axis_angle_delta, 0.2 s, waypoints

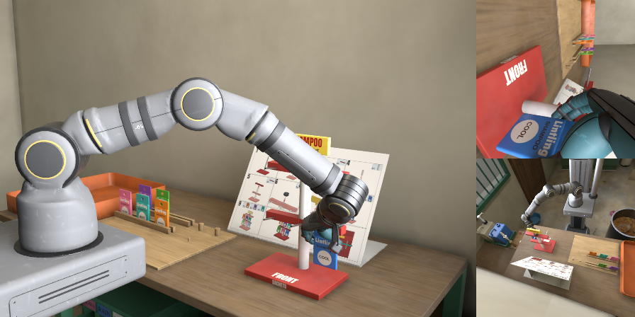R 518 -288 106, 65 -4 -76, 6 100 -1, 52, tips 13 7 104, 17 73 105, 4 70 105. Base. Camera -361 -738 481, 77 61 -19, 62 -78 1

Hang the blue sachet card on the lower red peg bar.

position: 0.1 0.0 0.0; gripper: 3.7; thumb: 0.1 0.8 0.0; index: -0.1 -0.7 0.0; middle: 0.0 -0.1 0.0
base: 0.0 0.0 0.0
